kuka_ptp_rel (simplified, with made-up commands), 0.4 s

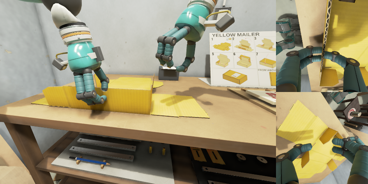R joints 126 55 -93 96 123 -65 -78, 494 -24 117, -13 34 -93, -71 63 33, 47, tips 0 -33 129, 12 31 130, -12 32 130. L joints 114 78 -94 126 92 -59 -106, 435 159 35, 8 -21 -97, 100 4 7, 0, tips 0 9 129, 12 -6 130, -12 -6 130. Torso joints 392. Base. Head 10 20. Camera 188 16 158, 93 16 -34, 17 -99 0

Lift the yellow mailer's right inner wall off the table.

R: PTP_REL {A1 -4.27, A2 14.34, A3 -4.60, A4 10.27, A5 -0.75, A6 11.67, A7 20.08}
R: GRIP(47.5)
L: PTP_REL {A1 1.85, A2 1.00, A3 1.36, A4 1.77, A5 1.84, A6 -1.82, A7 0.69}
